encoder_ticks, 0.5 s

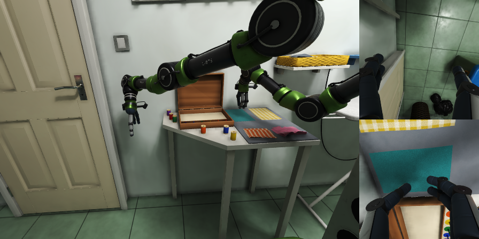R joints -27 36 82 -18 -80 -155, 670 44 861, 4 0 -100, -100 1 -4, 30, tips 0 -24 145, 12 23 147, -12 23 146. L joints 42 64 21 -28 -115 -47, 530 683 818, 0 0 -100, -100 0 0, 126, tips 0 75 145, 12 -74 147, -12 -74 147. Torso joints 494. Base. Camera -313 480 1200, 92 -5 -39, -7 -100 -4
1736,2461,2979,1838,1140,281,30,0,-24,145,12,23,147,-12,23,146,2522,2780,2292,1729,740,1514,126,0,75,145,12,-74,147,-12,-74,147,494,0,0,2048

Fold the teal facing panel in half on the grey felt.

1754,2477,2847,1848,1233,299,30,0,-24,145,12,23,147,-12,23,146,2522,2779,2293,1728,739,1513,126,0,75,145,12,-74,147,-12,-74,147,494,0,0,2048
